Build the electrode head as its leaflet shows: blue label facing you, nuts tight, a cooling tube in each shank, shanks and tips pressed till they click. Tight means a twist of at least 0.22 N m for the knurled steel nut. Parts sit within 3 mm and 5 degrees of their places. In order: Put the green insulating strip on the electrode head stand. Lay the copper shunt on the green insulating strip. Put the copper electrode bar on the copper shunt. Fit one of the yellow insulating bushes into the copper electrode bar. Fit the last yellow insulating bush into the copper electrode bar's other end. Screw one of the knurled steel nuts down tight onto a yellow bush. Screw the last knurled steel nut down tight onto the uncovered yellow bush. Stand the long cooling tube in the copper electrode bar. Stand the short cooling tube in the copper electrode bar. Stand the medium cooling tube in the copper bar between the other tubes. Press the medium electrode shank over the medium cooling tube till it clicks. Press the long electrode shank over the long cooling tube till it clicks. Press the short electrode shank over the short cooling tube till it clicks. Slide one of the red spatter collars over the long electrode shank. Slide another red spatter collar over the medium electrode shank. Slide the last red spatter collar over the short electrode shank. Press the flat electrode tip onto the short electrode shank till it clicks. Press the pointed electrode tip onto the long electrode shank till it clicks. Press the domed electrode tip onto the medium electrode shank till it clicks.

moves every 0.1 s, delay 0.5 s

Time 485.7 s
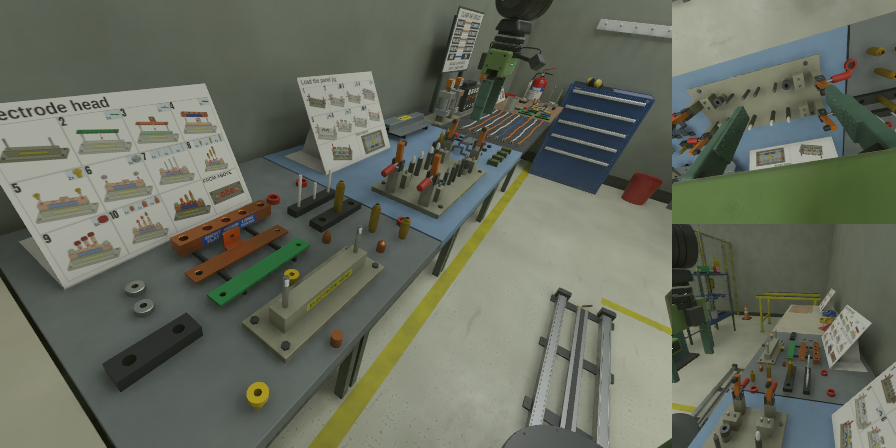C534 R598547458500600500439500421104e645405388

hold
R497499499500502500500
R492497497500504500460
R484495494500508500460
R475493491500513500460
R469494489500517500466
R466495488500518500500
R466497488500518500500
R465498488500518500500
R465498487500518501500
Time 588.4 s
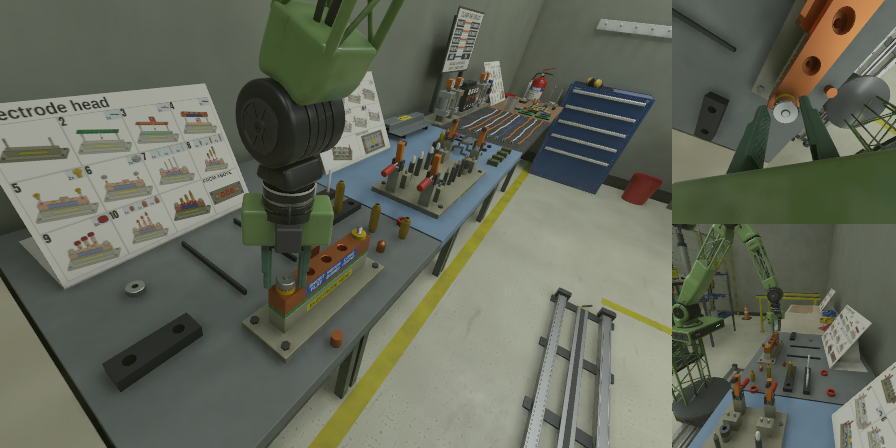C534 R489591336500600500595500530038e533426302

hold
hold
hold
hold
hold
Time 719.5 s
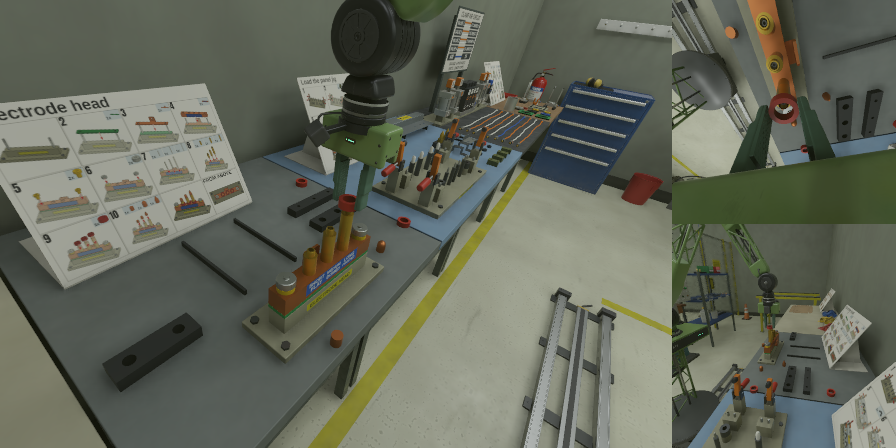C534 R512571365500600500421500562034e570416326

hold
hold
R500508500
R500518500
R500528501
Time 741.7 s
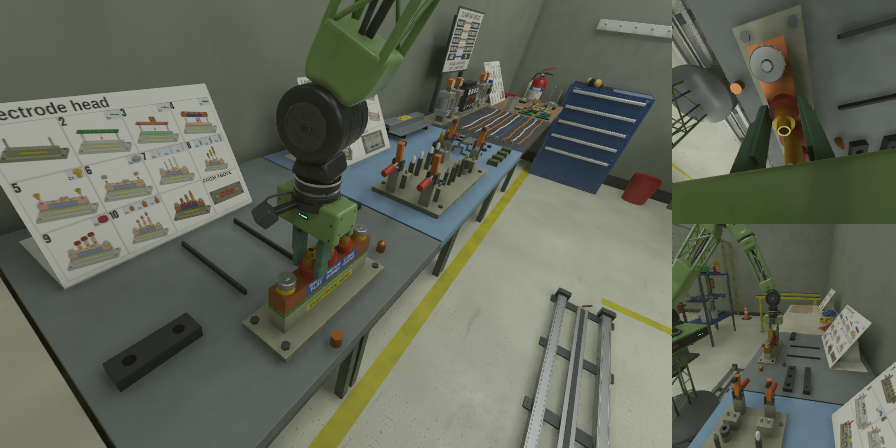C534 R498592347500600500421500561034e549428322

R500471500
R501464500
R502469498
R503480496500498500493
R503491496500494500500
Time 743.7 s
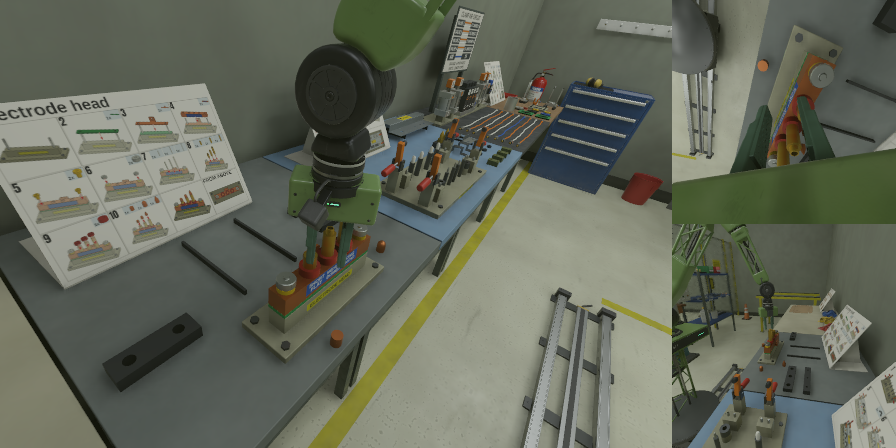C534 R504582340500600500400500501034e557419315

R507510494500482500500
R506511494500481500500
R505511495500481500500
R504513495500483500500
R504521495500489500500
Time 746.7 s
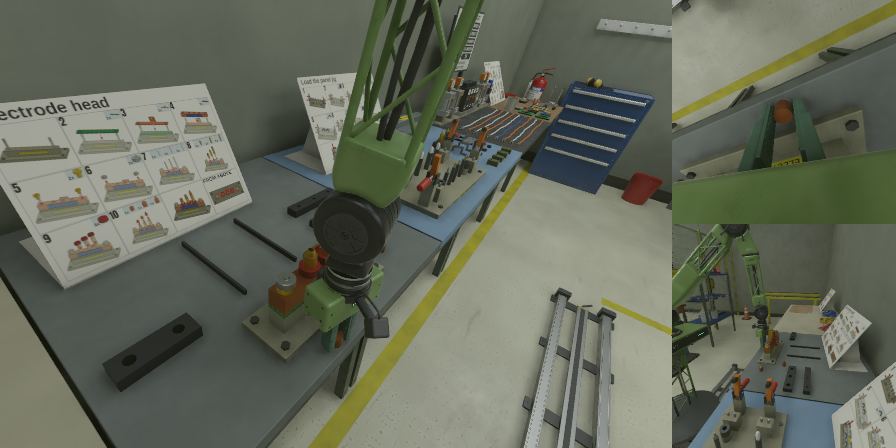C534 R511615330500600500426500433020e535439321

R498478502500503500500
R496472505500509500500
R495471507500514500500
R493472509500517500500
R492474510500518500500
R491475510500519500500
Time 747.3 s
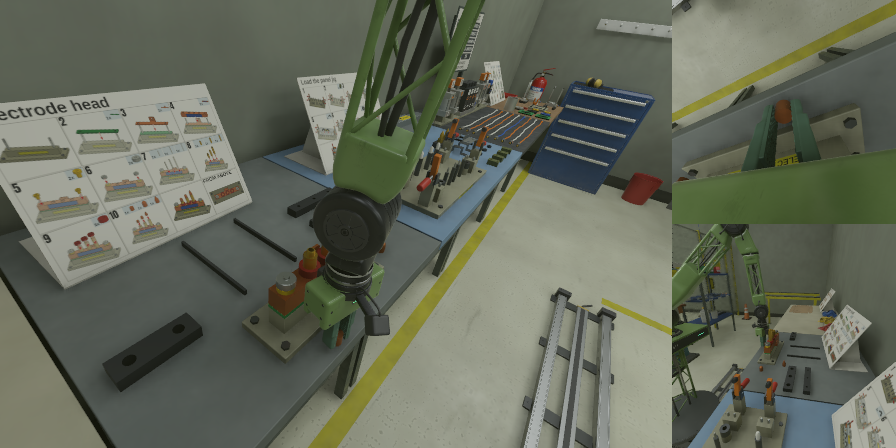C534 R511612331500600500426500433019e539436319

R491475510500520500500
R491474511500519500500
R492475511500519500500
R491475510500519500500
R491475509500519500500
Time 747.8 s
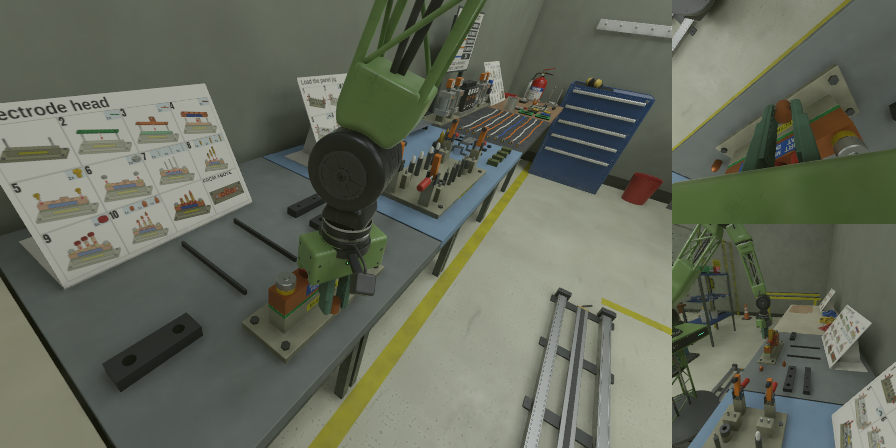C534 R508598335500600500411500454019e547428317

R491475510500519500500
R492476511500519500500
R493479510500519500500
R493485508500517500500
R495492505500513500500
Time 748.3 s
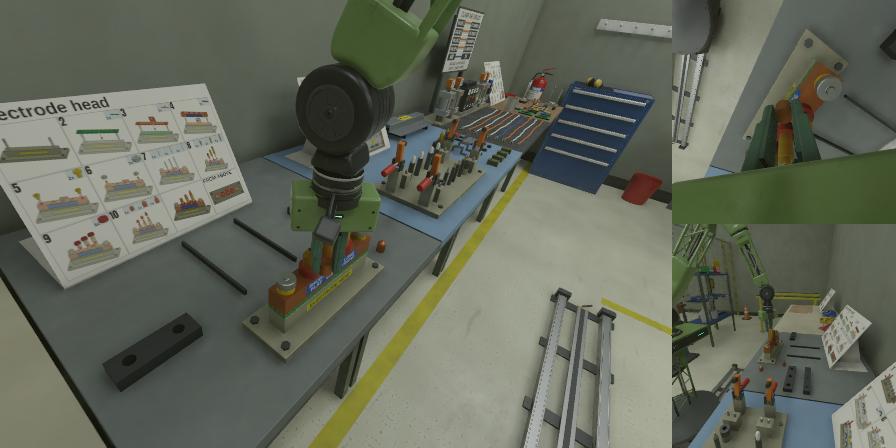C534 R503583341500600500400500492019e557420316

R496501504500508500500
R497512503500504500500
R497518503
R499517501
R500512500
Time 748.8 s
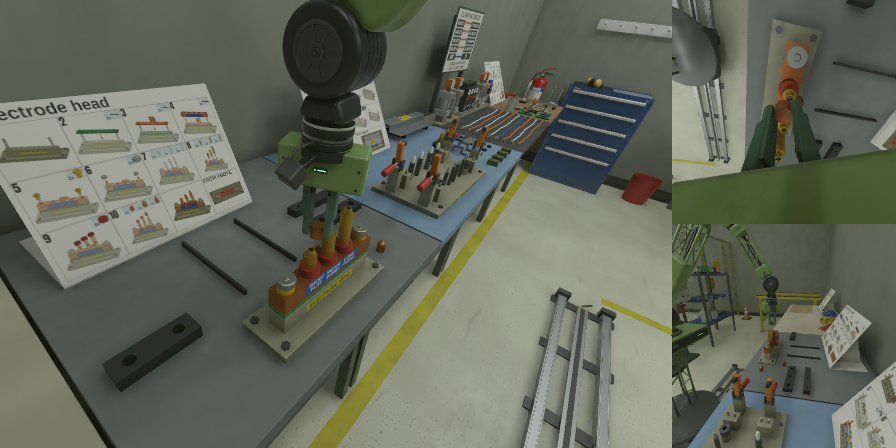C534 R499573346500600500403500525019e562417316

hold
hold
hold
R500503500
R501505501
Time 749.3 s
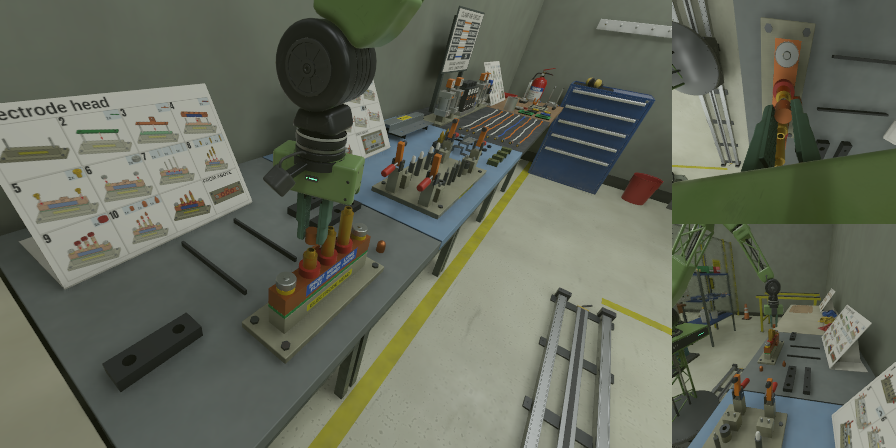C534 R498578347500600500405500531019e557421318

R501506501
R500506500
R500507500
R500508500
R500508500
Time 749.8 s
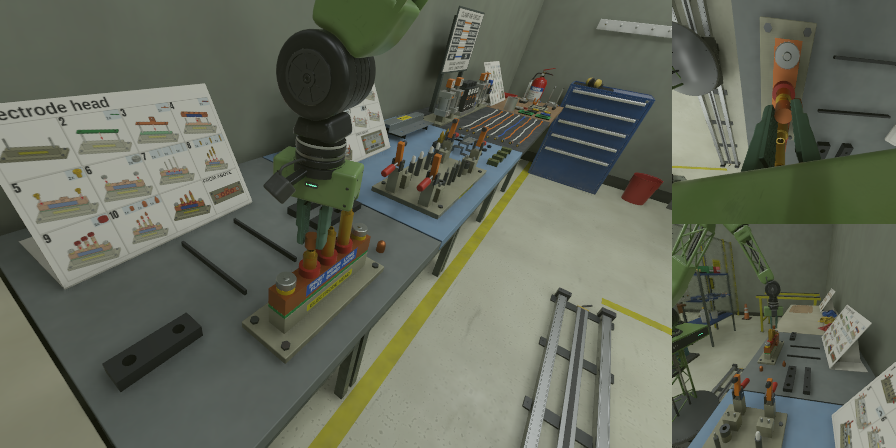C534 R498581347500600500405500531019e556422319

R500509500
R500509500
R500507500
hold
hold
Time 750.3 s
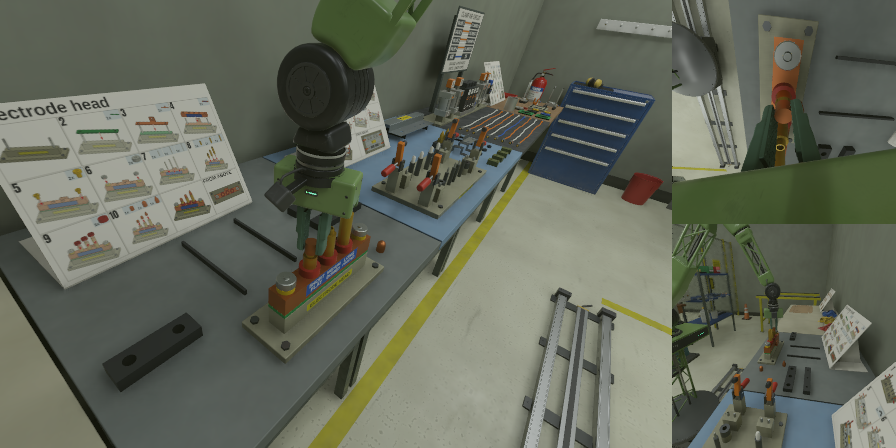C534 R498583347500600500405500531019e554423320

R500504500
R500502500
R500500500
R500499500
hold
hold
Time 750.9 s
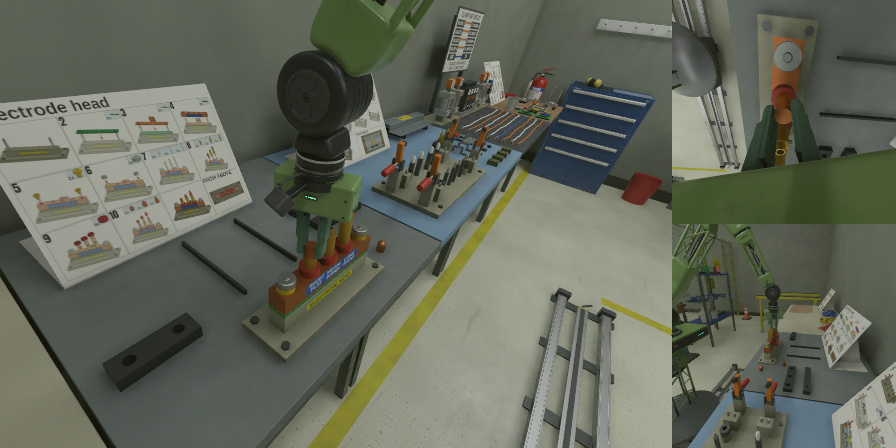C534 R498585347500600500405500531019e554424320

R500499500500500500510
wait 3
R500496500
R500487500
R501477503
R501469508
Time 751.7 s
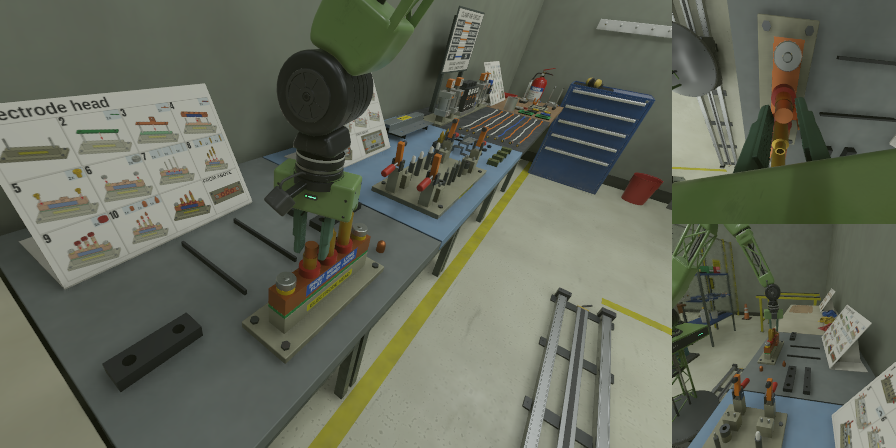C534 R498584347500600500405500531029e554424320

R502469518500502500505
R504474530500503500500
R506487538500504500500
R506500541500504500500
R505514541500504500500
R505526541500504500500
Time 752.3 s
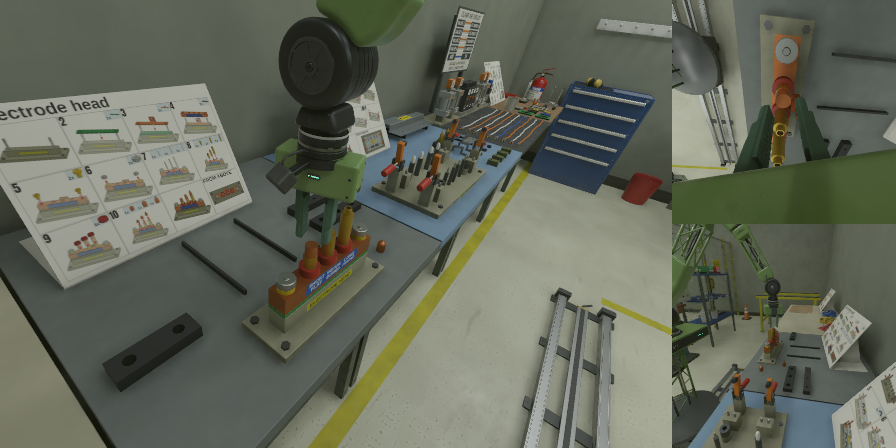C534 R498574350500600500405500531029e562418318

R505535541500504500500
R506537541501504500500
R506538541501504500500
R506537540501504500500
R505536536500504500500
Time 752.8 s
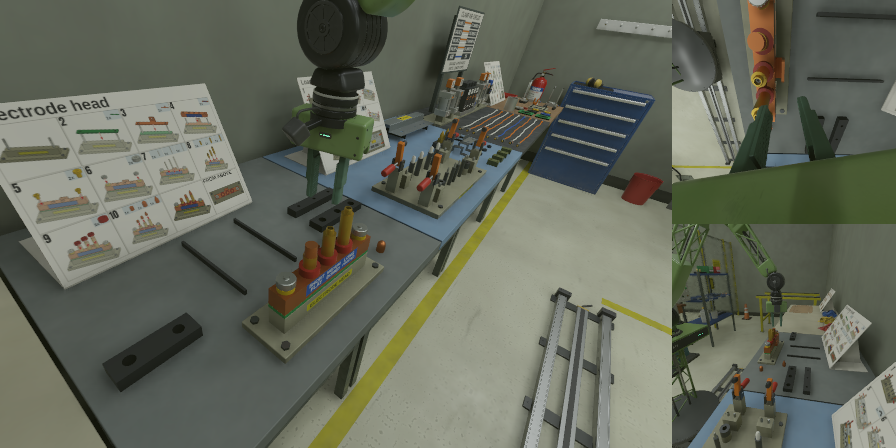C534 R501571368500600500407500537034e564419328

R504535529500503500500
R503529519
R501521509
R500512502
hold
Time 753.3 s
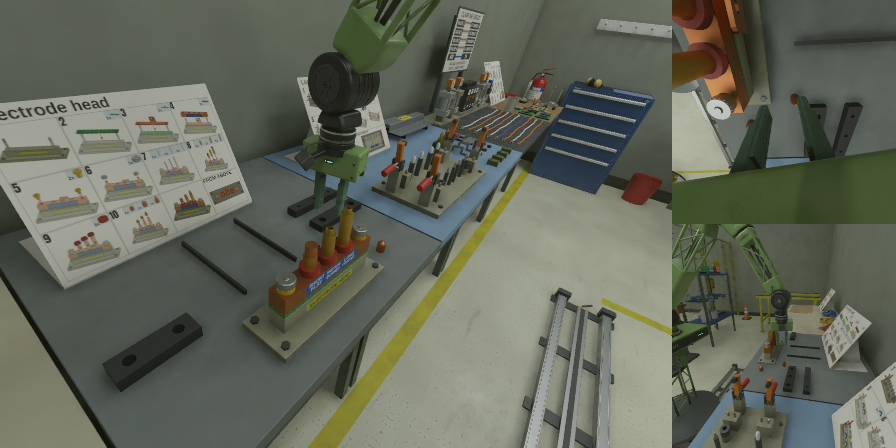C534 R505592392500600500411500545034e557436351

R500501500
hold
hold
R500506500
R500512499
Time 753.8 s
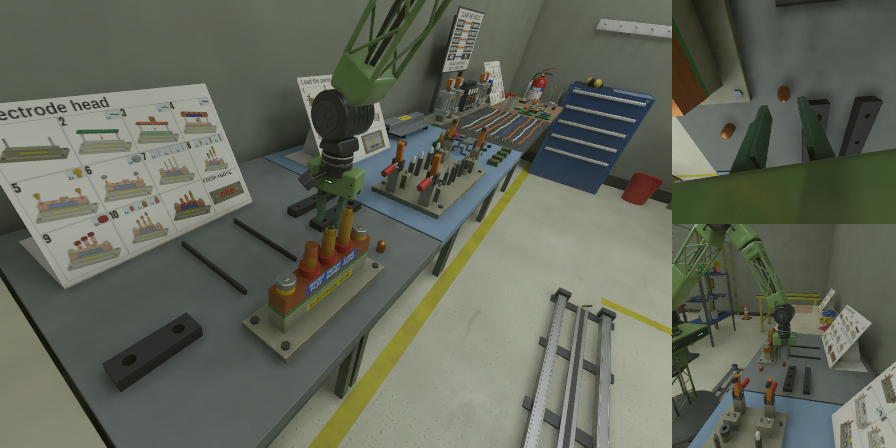C534 R506604398500600500411500546034e553443357

R500519499
R500522500
R500519500
R500513500
R500506500
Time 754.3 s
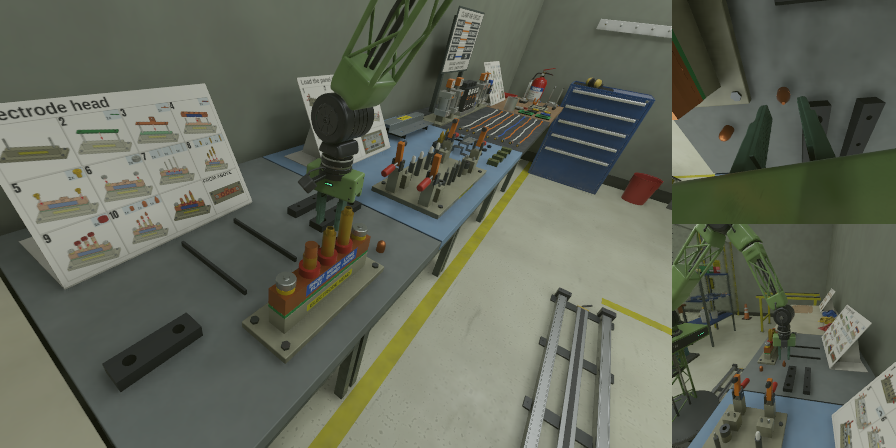C534 R506607398500600500411500546034e552445358

R500504500
hold
hold
R500500500500500500466
hold
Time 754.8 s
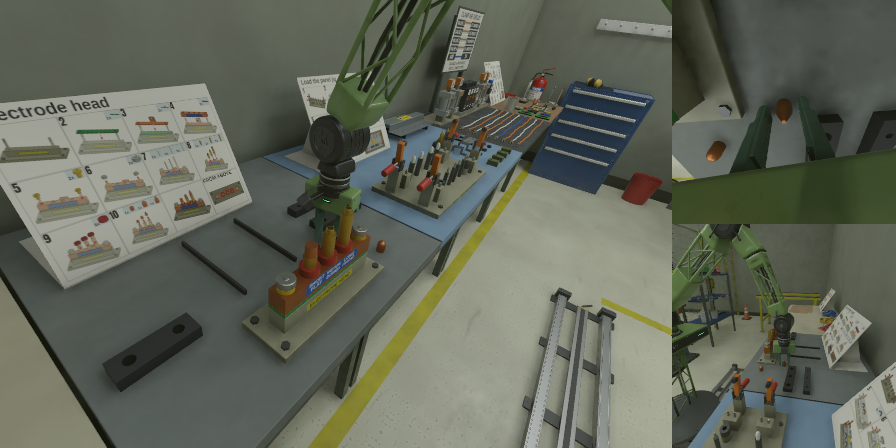C534 R506615398500600500411500546034e549451361

hold
hold
hold
hold
R500499500
R500493500
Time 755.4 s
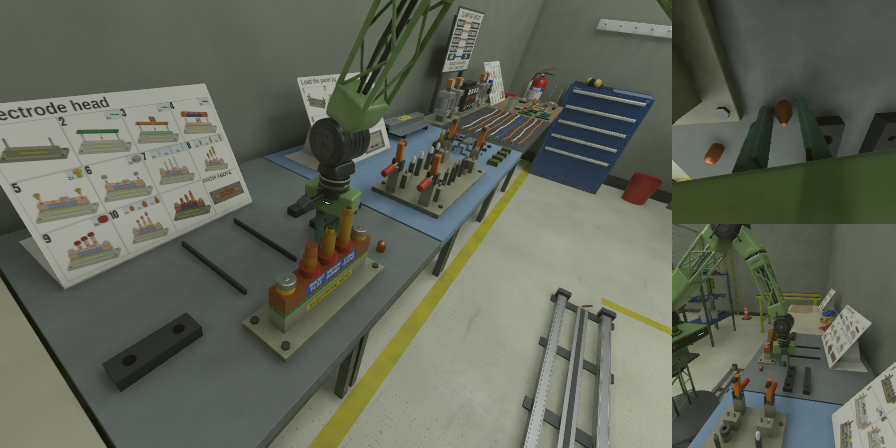C534 R506615398500600500411500546020e548451362

R501484498500501500500
R502471491500502500500
R503462483500503500500
R504458476500503500500
R505458473500504500500
R505457471500504499500
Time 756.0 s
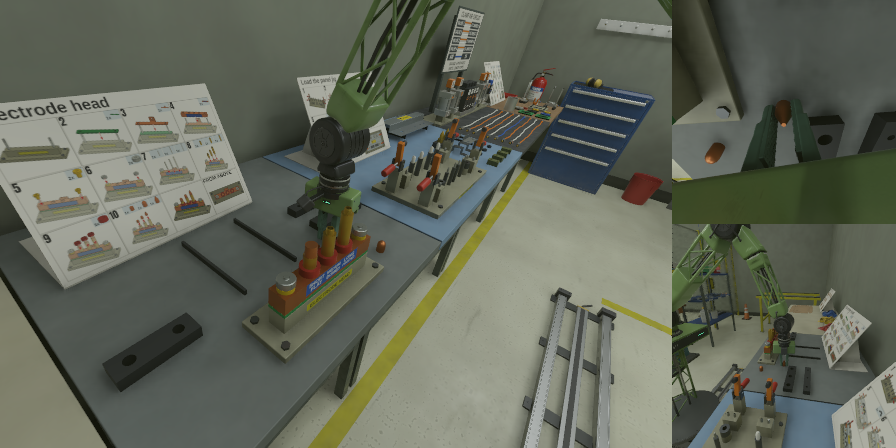C534 R506614398500600500411500546019e549450361

R506457471500504499500
R505458471499504500500
R505458471499504500500
R505459472499504500500
R505462474500504500500
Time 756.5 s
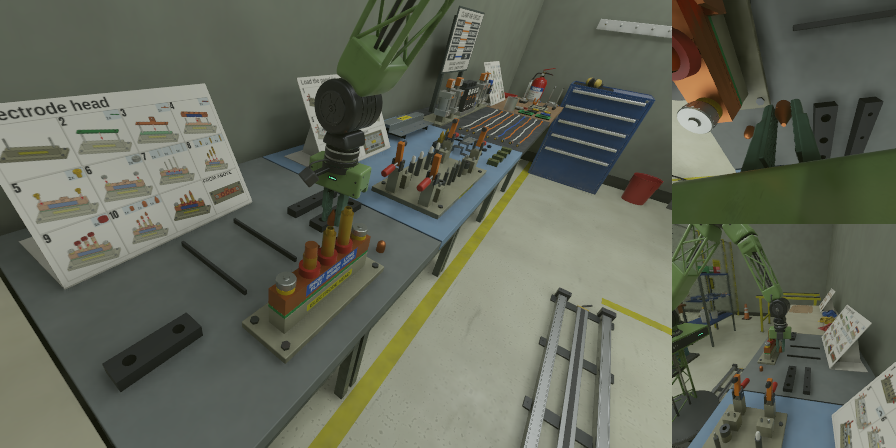C534 R508595389499600500414499551019e557435349

R504471479500504500500
R503482483500503499500
R502499488499502499500
R501511493
R500516497
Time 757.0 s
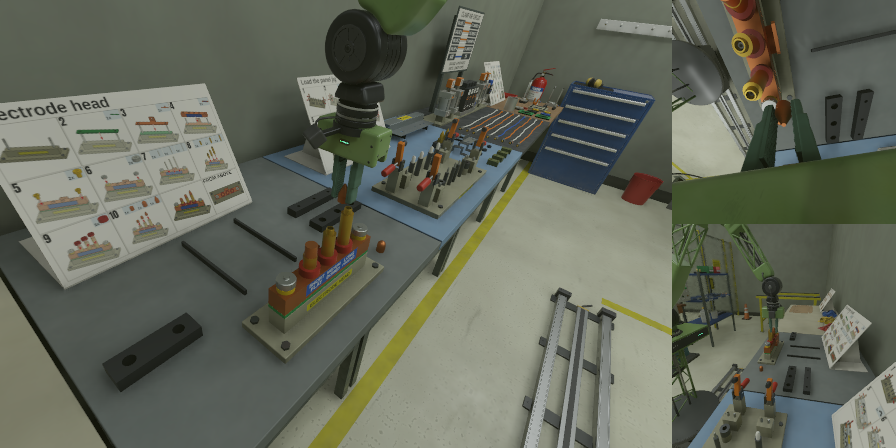C534 R511570372500600500419500558019e571416328

R500513499
R500507500
hold
hold
hold
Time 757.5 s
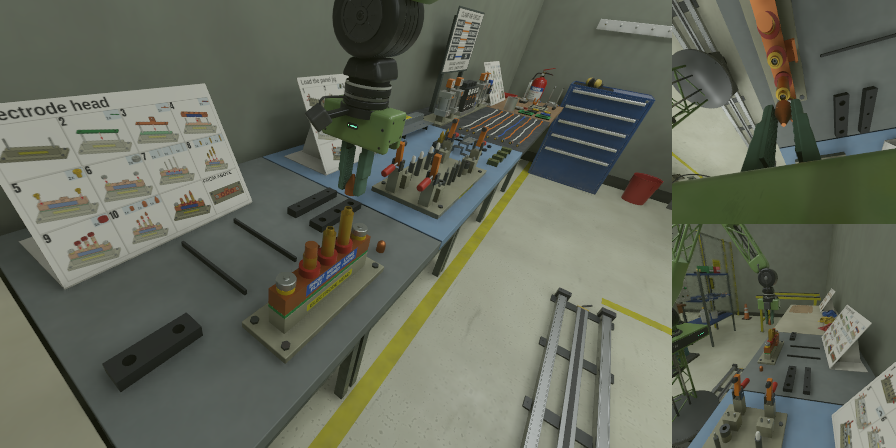C534 R512566365500600500421500561019e573414324

R500503500
R501505500
R501506501
R500506500
R500507500
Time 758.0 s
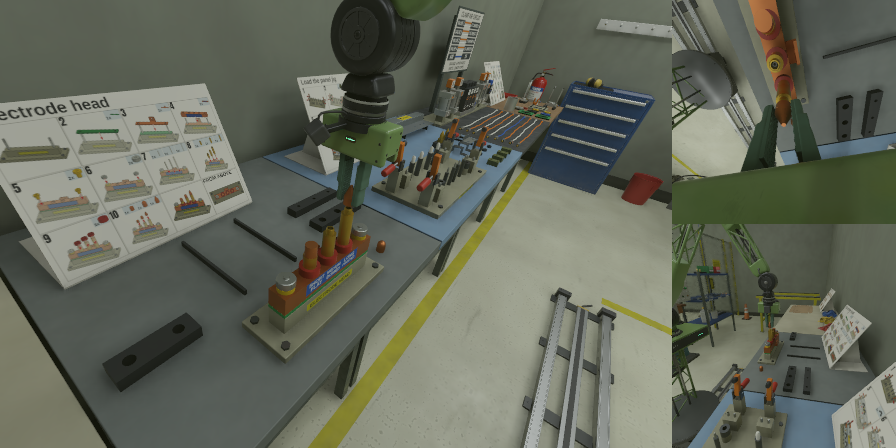C534 R512570365500600500421500561019e570415326

R500507500
R500508500
R500509500
R500509500
R500507500
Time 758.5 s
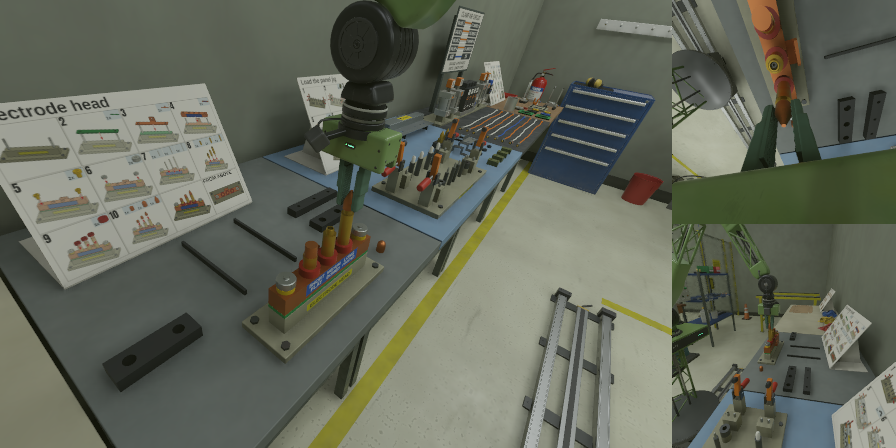C534 R512573365500600500421500561019e569416327

hold
hold
R500504500
R500502500
R500501500
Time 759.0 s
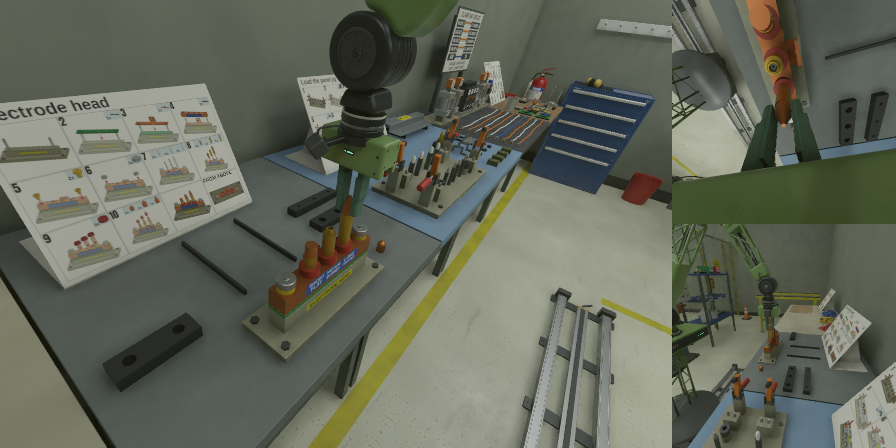C534 R512575365500600500421500561019e568417328

R500499500
hold
hold
R500499500500500500510
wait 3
R500496500
R500488500
R502483502
R504483504500501500500
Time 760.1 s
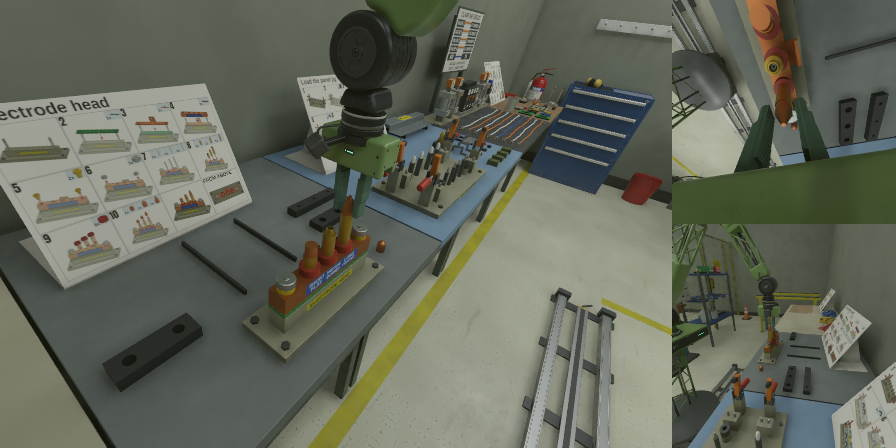C534 R512574365500600500421500561029e568417327

R508493509500504500505
R512506516500509500500
R518520523500512500500
R522530528500514500500
R525535531500515500500
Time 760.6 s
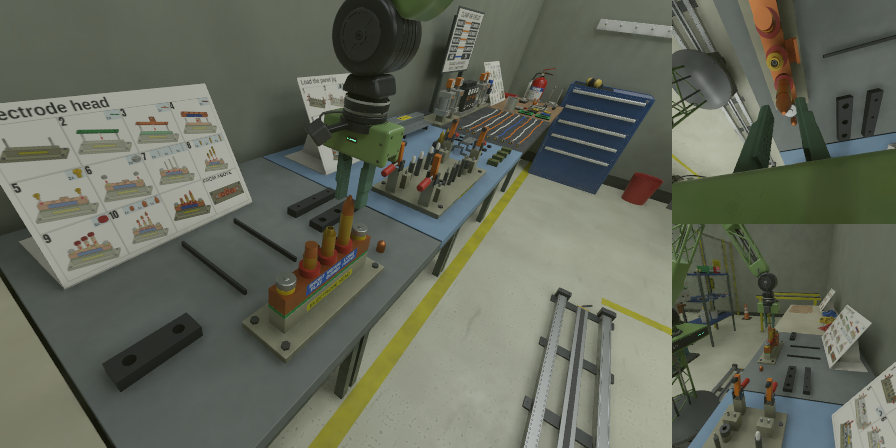C534 R513568365500600500421500562029e572414326

R526537532501516500500
R526537531501516500500
R526536530500515500500
R523535528500514500500
R519532523500512500500
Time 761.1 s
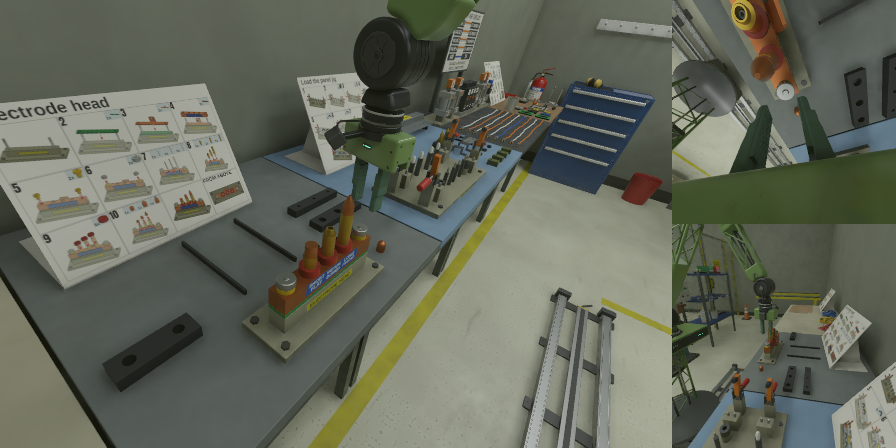C534 R523579378500600499437500578034e572419338

R512526515501508500500
R506520507
R502512502
hold
R500500500
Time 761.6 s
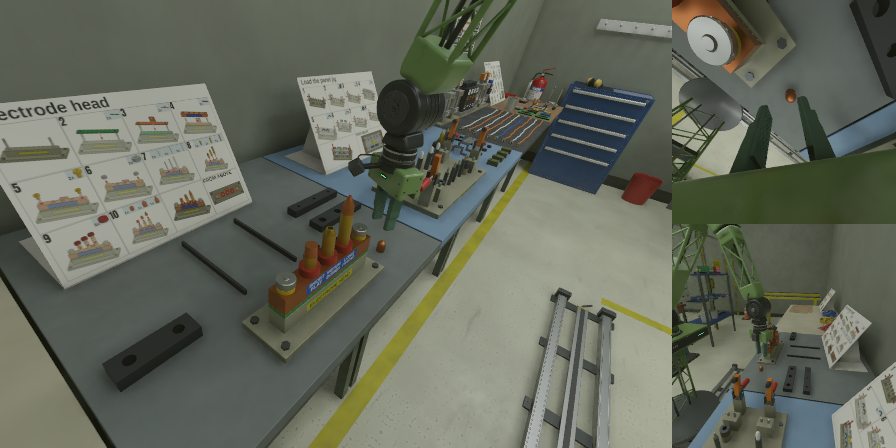C534 R536598393500600499460500592034e570431357

hold
hold
R500506499
R500512499
R500520500
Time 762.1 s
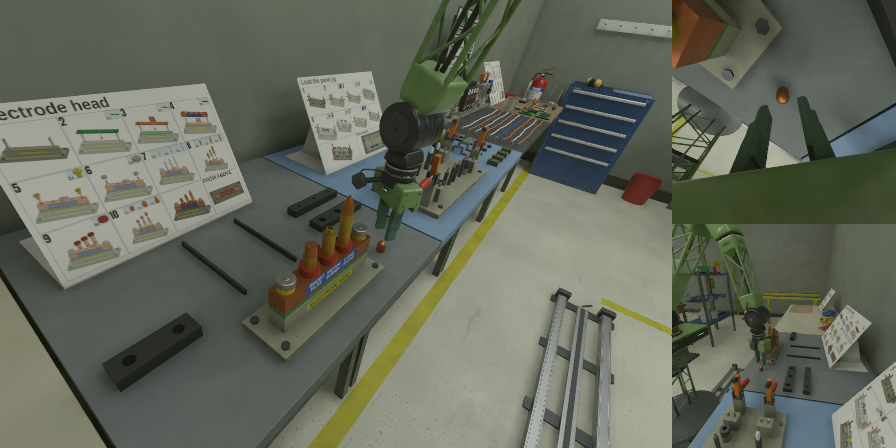C534 R537604395500600500463500593034e569435361

R500523500
R500519500
R500512500
R500507500
hold
R500502500
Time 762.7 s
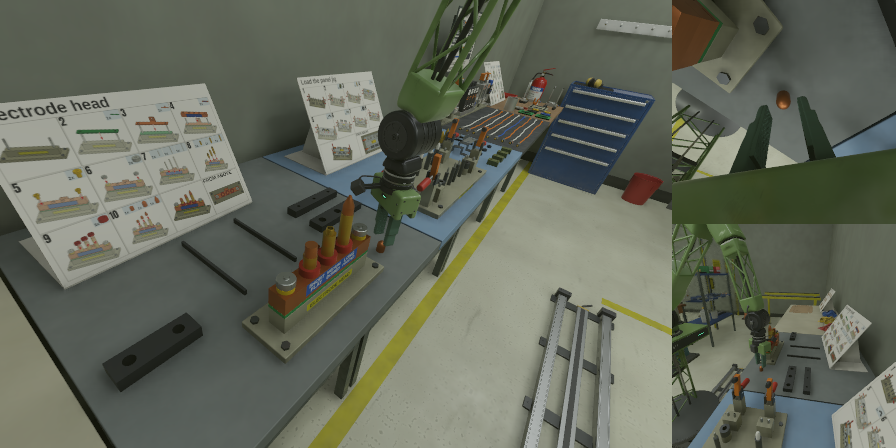C534 R537609394500600500463500593034e566438363

R500500500500500500466
hold
R500500500
hold
R500499500
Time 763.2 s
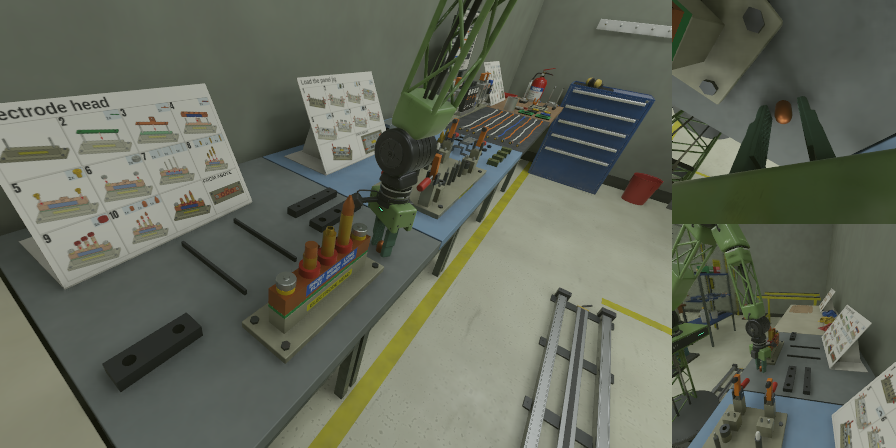C534 R537615394500600500463500593034e563443366

R499492499
R498484497500499500500
R493473490500496500500
R487465483500493500500
R482459478500492500500
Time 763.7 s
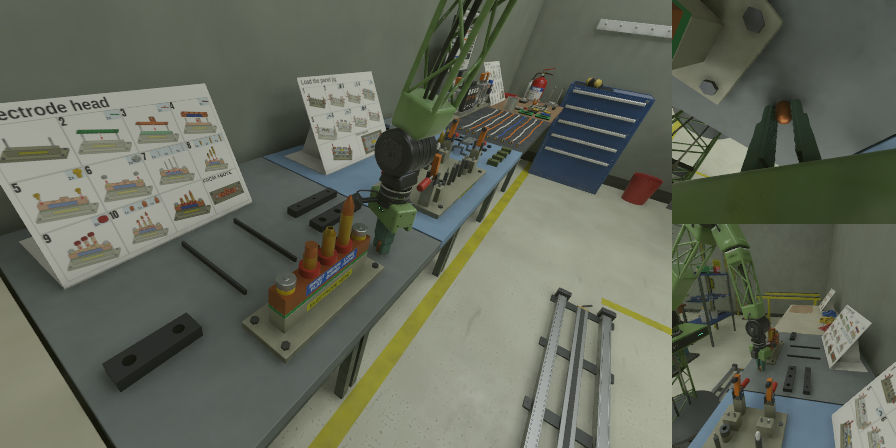C534 R537615394500600500463500593019e563443366

R481457477499491500500
R481457476499491499500
R481457476500491500500
R480456476500491500500
R480456477500491500500
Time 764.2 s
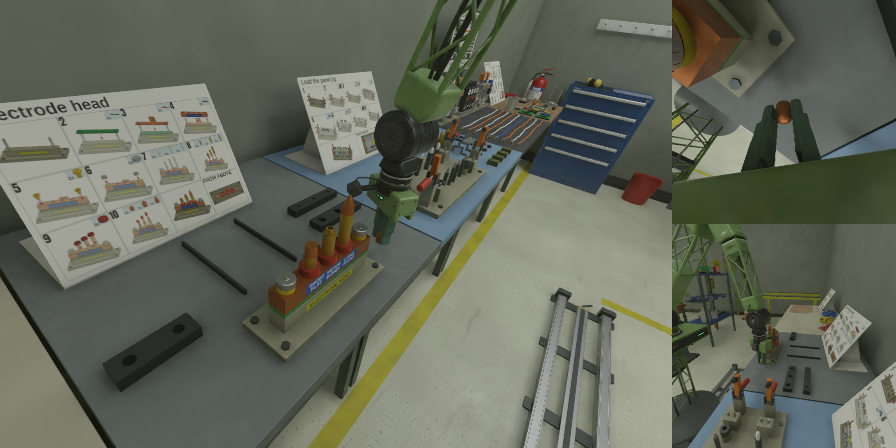C534 R533602389500600501456499590019e566432354

R481458477499491500500
R482460477499491500500
R482469478500492500500
R482482477500492500500
R480498476499491500500
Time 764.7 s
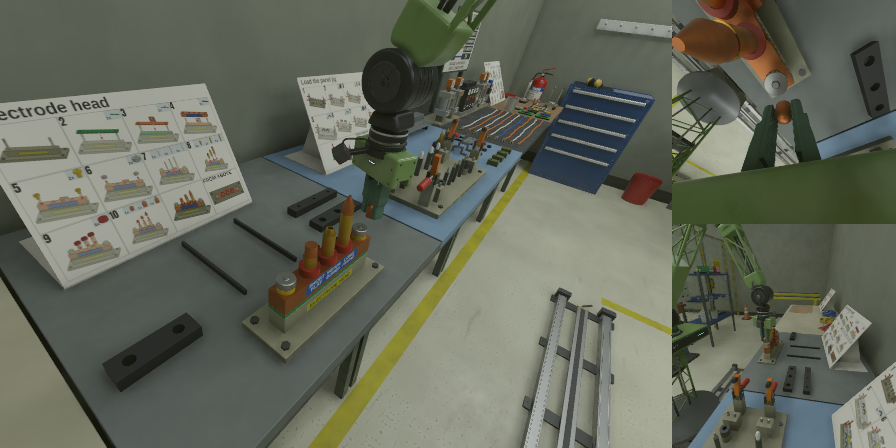C534 R524581378500600500443500582019e571420338

R479510475499490500500
R481521478500491500500
R486526483500493500500
R493522491
R497515496
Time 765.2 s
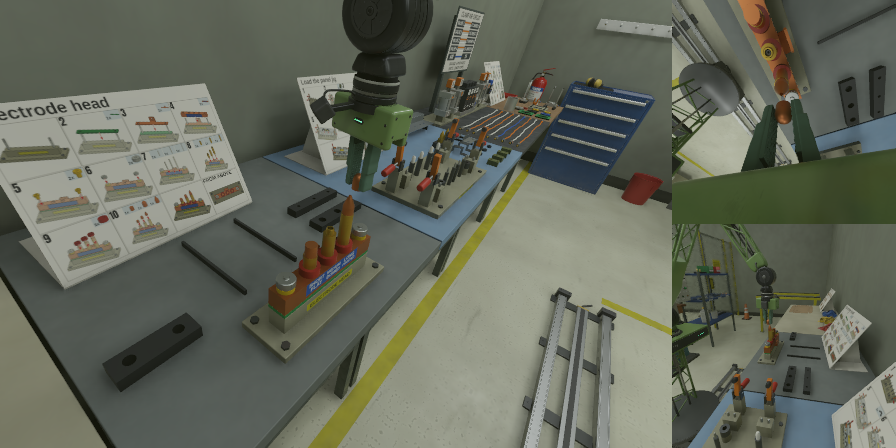C534 R513563366500600500431500572019e575412324

R500507499
hold
hold
R500500500
hold
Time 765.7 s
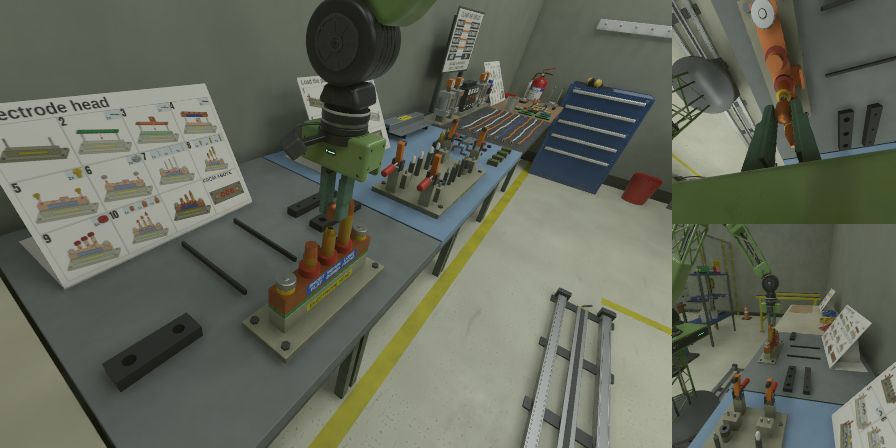C534 R505573356501600500421501562019e565417322

R500503500
R500505500
R500507500
R500507500
R500507500
R500507500
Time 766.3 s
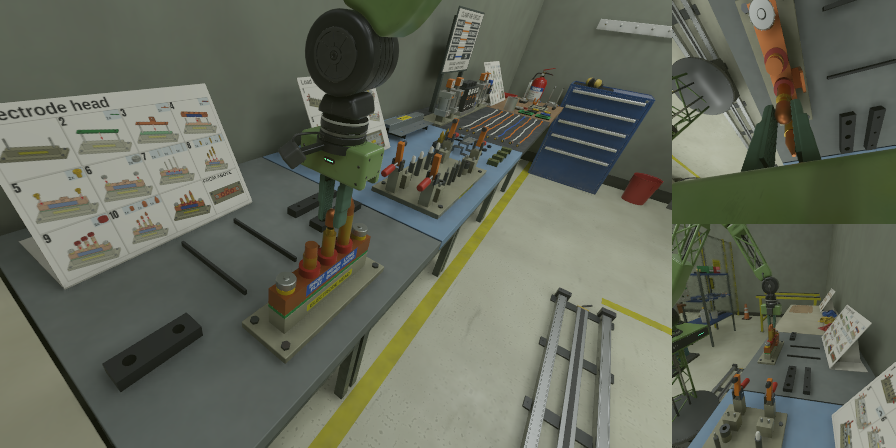C534 R505575356500600500421500562019e564418322

R500508500
R500509500
R500509500
R500506500
R500506500
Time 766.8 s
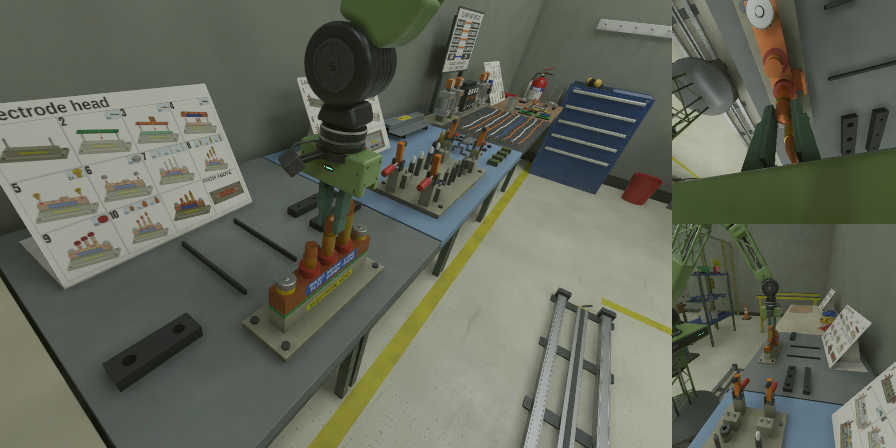C534 R505578356500600500421500562019e561420323

R500505500500499500500
R500504500
R500502500
R500501500500500500500
R500499500
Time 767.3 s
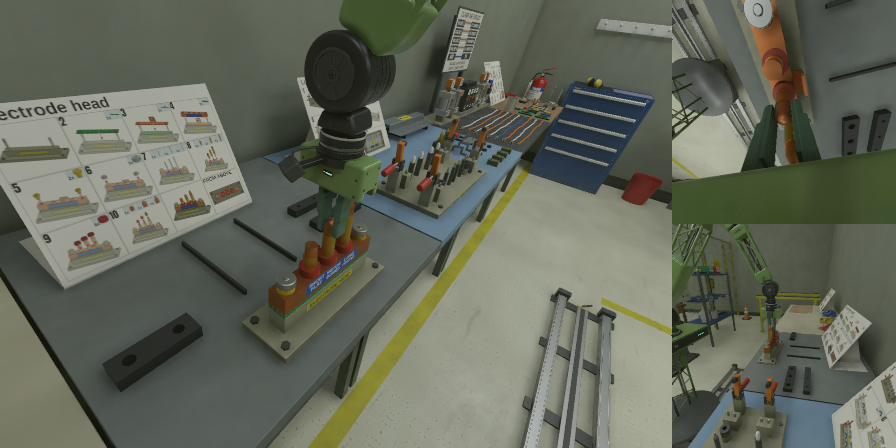C534 R505580356500600500421500562019e560420324

hold
hold
R500499500500500500510
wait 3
R500497500
R500491500
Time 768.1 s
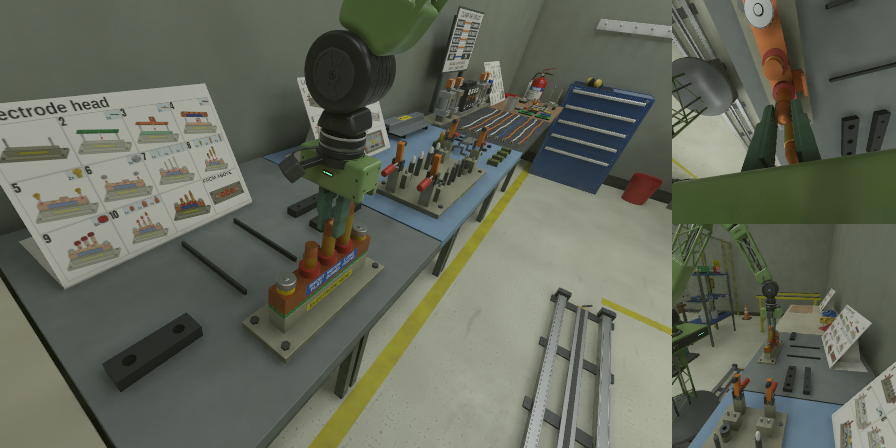C534 R505580356500600500421500561019e561420324

R500480500
R500468500
R500460500
R500456500
R503459498
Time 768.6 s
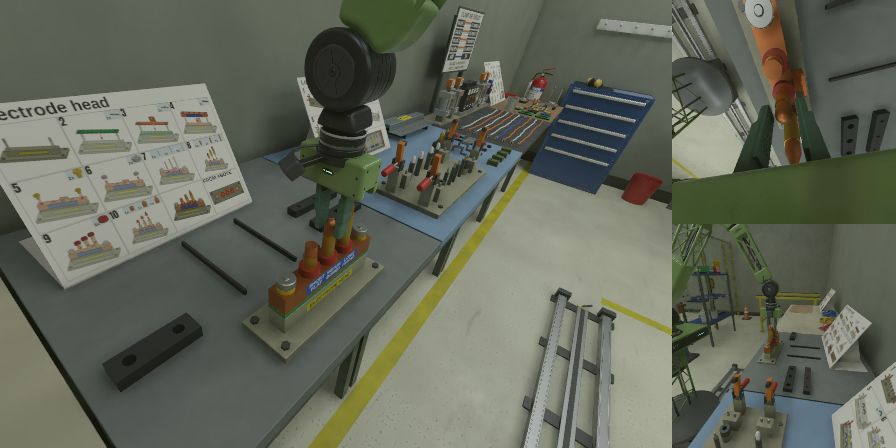C534 R505578356500600500421500561029e562419323

R507463495
R511470491
R516476488
R516483488
R512489492
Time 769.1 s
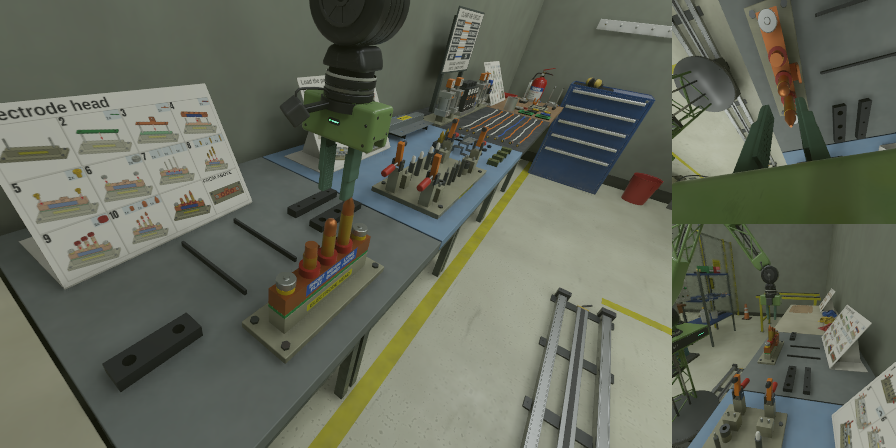C534 R505557355500600500421500561029e574410316

R506495495
hold
hold
hold
hold
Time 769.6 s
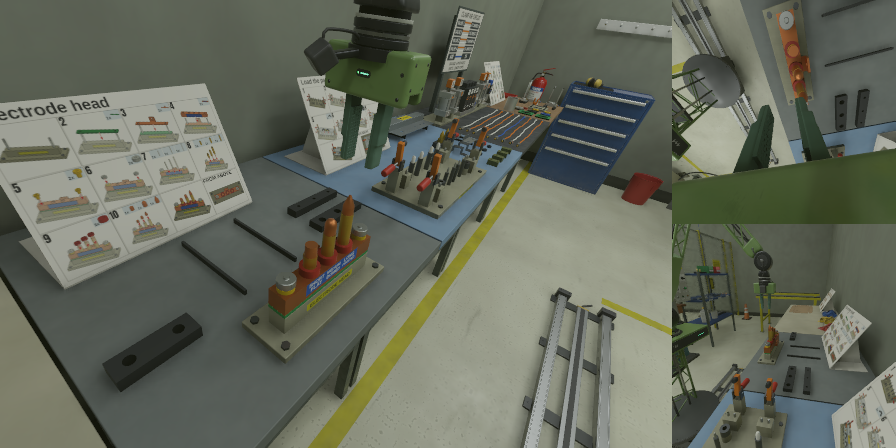C534 R512546350500600500421500561029e584404310

hold
hold
hold
hold
hold
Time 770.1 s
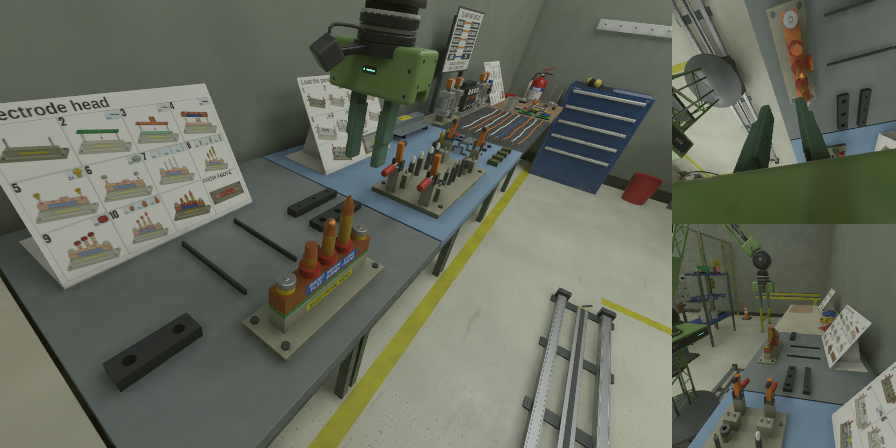C534 R513545350500600500421500561029e586403308

hold
hold
hold
hold
hold
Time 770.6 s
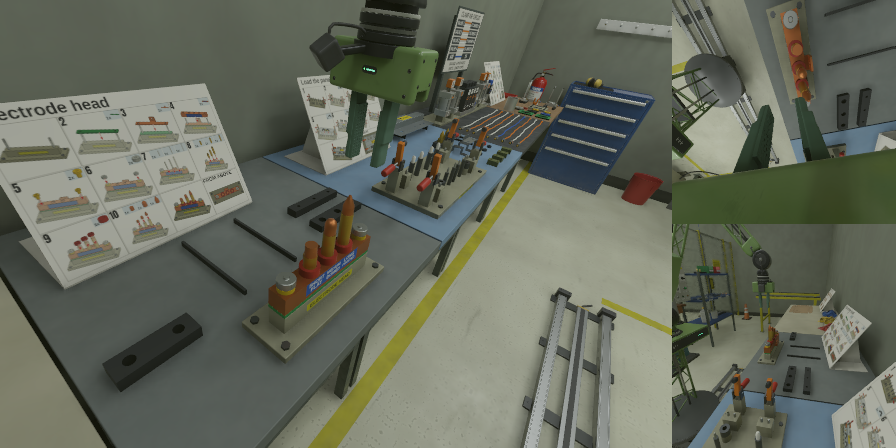C534 R513545350500600500421500561029e586403309

hold
hold
hold
hold
hold
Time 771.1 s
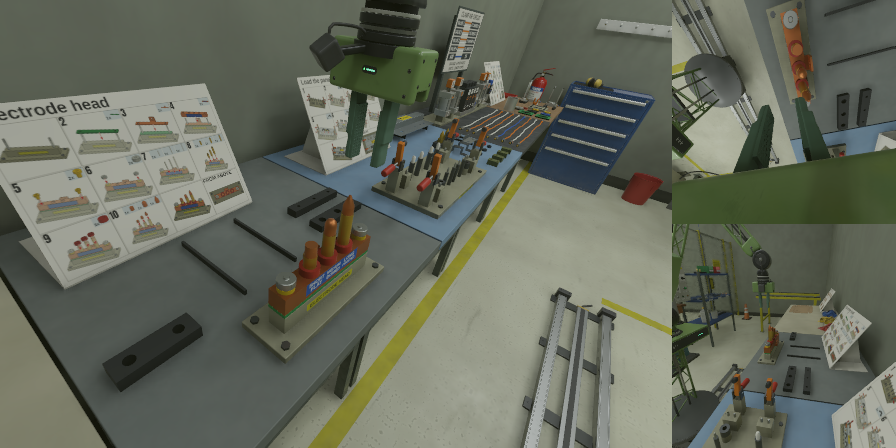C534 R513545350500600500421500561029e586403309

done
